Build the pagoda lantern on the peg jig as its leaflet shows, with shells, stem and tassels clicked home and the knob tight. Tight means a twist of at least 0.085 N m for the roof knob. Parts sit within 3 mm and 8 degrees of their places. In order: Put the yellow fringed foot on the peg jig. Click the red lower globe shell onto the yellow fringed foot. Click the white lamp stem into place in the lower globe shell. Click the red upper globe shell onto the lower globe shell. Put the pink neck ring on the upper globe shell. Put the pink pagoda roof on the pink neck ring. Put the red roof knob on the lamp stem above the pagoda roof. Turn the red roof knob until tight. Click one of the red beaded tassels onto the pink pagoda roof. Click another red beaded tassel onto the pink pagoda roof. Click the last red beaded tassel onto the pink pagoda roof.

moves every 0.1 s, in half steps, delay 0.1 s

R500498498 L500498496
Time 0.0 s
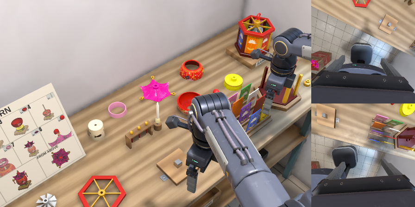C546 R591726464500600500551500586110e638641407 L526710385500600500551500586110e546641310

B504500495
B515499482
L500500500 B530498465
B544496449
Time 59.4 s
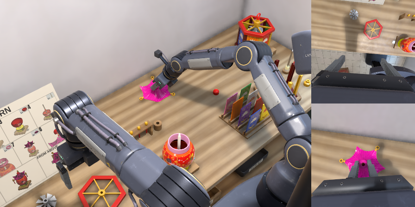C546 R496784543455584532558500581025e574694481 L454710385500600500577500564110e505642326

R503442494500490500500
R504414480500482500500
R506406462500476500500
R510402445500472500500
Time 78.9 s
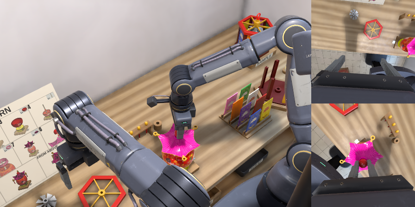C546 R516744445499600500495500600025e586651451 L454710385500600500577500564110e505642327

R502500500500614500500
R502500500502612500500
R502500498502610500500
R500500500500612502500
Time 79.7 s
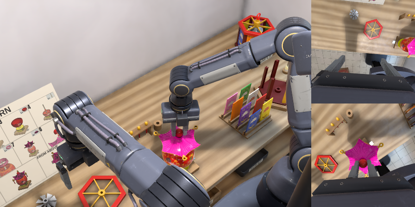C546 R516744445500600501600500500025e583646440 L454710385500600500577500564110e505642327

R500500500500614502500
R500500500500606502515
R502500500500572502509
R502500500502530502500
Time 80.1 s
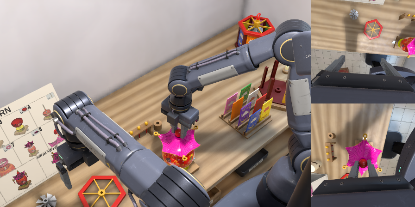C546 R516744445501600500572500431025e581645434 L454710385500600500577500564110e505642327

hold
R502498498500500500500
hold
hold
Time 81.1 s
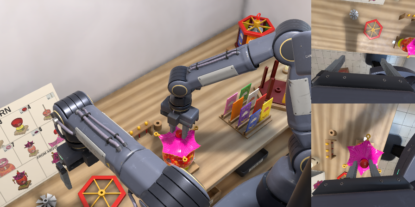C546 R515744445501600501587500451034e582645435 L454710385500600500577500564110e505642326

R502498498500384502500
R500500498500388502500e511510533
R502500500500386500500
R502500500500386500500
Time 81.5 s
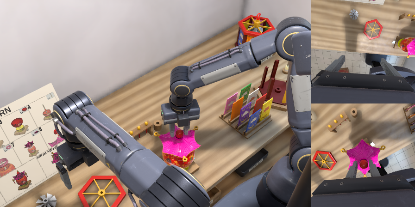C546 R515744445499600501595501530034e584647441 L454710385500600500577500564110e505642326

R502498500500388500500
R502498498500386500500
R502498498500388500500
R502498498500386500500
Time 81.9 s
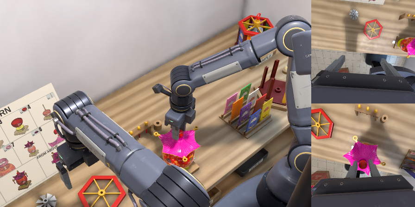C546 R516744445499600500544500590034e585649447 L454710385500600500577500564110e505642326

R502500500500386500500
R502500498500386500500
R502500498500386500500
R502498498500386500500e505522533
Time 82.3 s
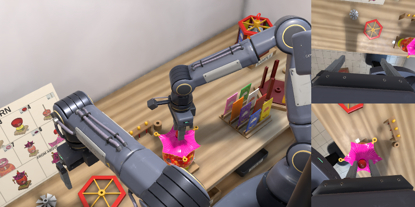C546 R515744445499600499464501593034e586652452 L454710385500600500577500564110e505642326

R502498498500386500500
R502500500500386500500
R502500500500386502500
R502500500500386500500
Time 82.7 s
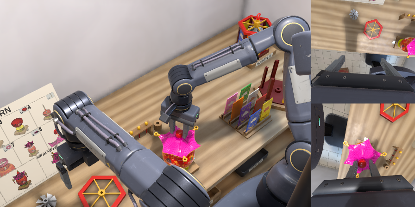C546 R515744445500600499408501538034e587656459 L454710385500600500577500564110e505642326

R502498498500388500500
R502498498500386500500
R502500500500386502500e501528532
R504500500500386500500
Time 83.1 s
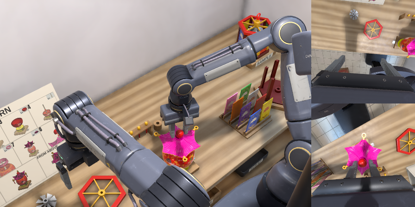C546 R515744445501600499409501459034e587661464 L454710385500600500577500564110e505642326

R504500500500388500500
R502498498500392500480
R502498500500428500500
R504500500500470500500
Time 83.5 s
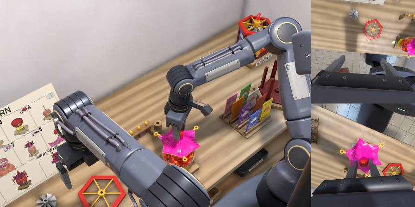C546 R516744445501600500467500406034e587666470 L454710385500600500577500564110e505642326

hold
hold
R502498500
hold
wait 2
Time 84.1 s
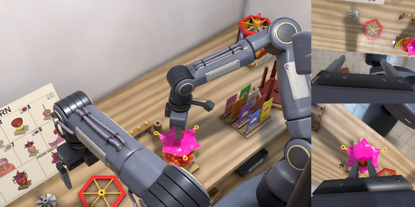C546 R516744446501600500480500402025e587667471 L454710385500600500577500564110e505642326

R502498498500546500500
R502498498500592500500e502480482
R502498498500614500500
R500500498500618500500
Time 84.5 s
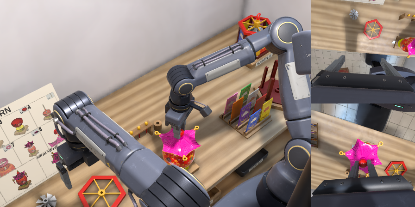C546 R516744446502600499442500418025e587665469 L454710385500600500577500564110e505642326

R500498498502616502500
R502498500502616500500
R502498500500616500500
R502498500500614500500e500482478
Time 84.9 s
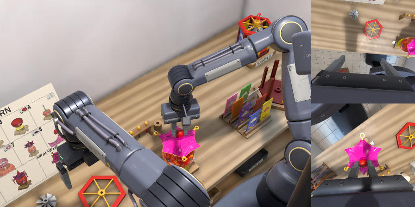C546 R516744446501600499401501488025e587659463 L454710385500600500577500564110e505642326

R500498498500616502500
R500498498502614502500
R500498498502616500500
R500498500500616500500
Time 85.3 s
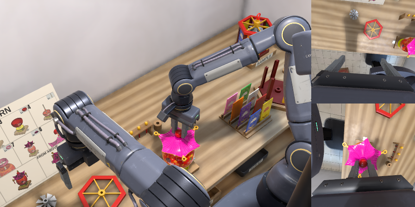C546 R516744445500600499424501565024e587655457 L454710385500600500577500564110e505642326

R502498500500616502500
R502498500502616502500
R502498500502616500500
R500498500502616500500
